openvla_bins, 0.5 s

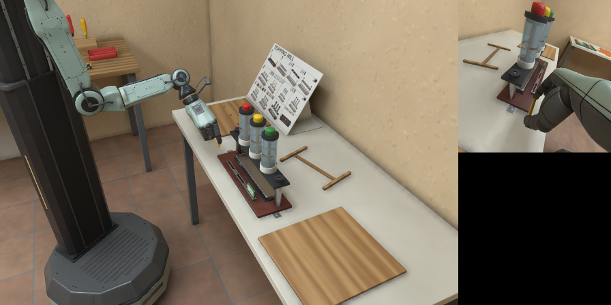R -53 -64 1492, 31 70 64, 39 52 -76, 28, tips 19 23 149, 19 89 150, 8 53 79, -13 50 71. Base. Camera 898, -2 -82 -58

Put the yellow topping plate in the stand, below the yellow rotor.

153 165 54 129 129 124 31 128 128 128 128 128 128 128 129 126 128 129 125 128 128 128
